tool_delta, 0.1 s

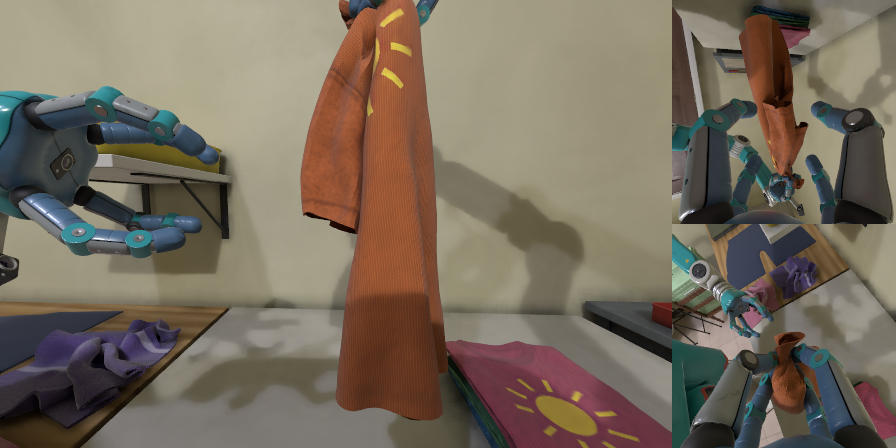R 29 -175 257, -64 77 9, 76 61 24, 7, tips 0 -8 122, 11 0 122, 0 13 121, -6 0 121. L -119 -7 202, 92 25 30, -39 66 65, 76, tips 0 45 123, 44 0 124, 0 -45 123, -45 0 124. Base. Head 3 6. Camera 301, 0 10 99, 100 0 0

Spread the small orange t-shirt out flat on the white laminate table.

R500500500500500500493t500524481i464500469m500469475r531500472 L497489515503498497501t500500500i500500500m500500500r500500500 B500500500 E500501
